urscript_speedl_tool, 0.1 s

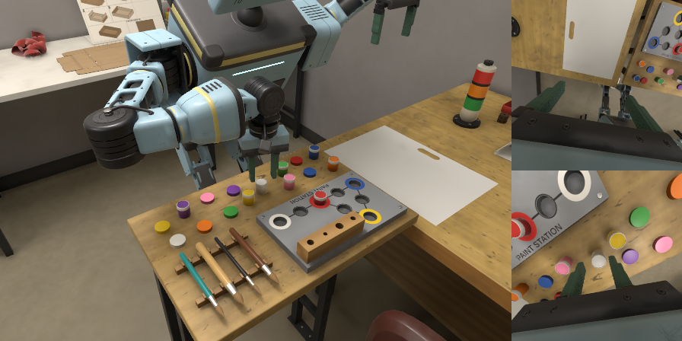R 16 552 730, 0 100 -1, -97 0 -25, 44. L 353 294 991, 0 100 0, -83 0 -56, 110. Base. Camera 610, 0 59 80, 100 0 0

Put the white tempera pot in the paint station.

speedl(in_tool([0.000, 0.000, 0.000, 0.00, 0.00, 0.00]), a=5) # right
rq_move(154) # right
speedl(in_tool([0.000, 0.000, 0.000, 0.00, 0.00, 0.00]), a=5) # left
rq_move(0) # left
set_base([0.000, 0.000, 0.00])
